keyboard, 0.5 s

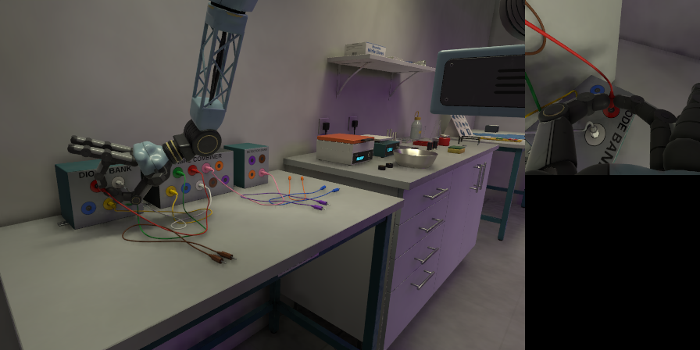R -392 224 752, -85 45 -28, -35 -87 -34, 4, tips 0 -16 158, 30 126 155, 0 11 161, -30 126 156. Camera 330, 0 24 97, 100 -2 0

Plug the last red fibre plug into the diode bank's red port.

> a5 w6 x4
